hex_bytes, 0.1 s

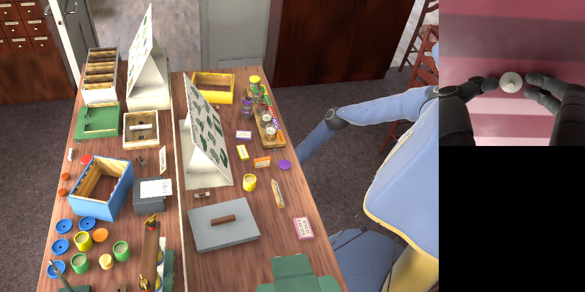R 363 1948 1328, 1 100 0, 99 -1 12, 46, tips 0 -35 158, 15 33 160, -15 33 159. Base. Camera 1956, 0 72 70, 100 0 0

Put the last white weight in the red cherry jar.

800800800800800800BF880081A7F48007F37F38007F37F3800800800
